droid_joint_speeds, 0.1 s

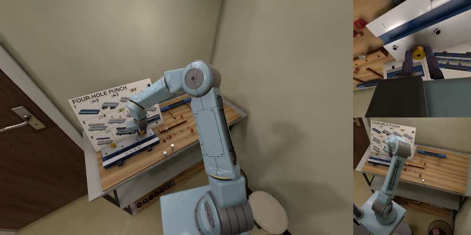R joints 1 41 46 103 -53 60 -143, 493 257 83, -1 1 -100, -16 99 1, 25. Torso joints 472. Head -12 45. Camera 20 168 642, 69 -14 -71, -20 -98 0

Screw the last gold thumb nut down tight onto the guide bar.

[-0.24, -0.19, -0.37, 0.11, 0.38, -0.25, 1.83, 1.00, 0.000, 0.00, 0.00]
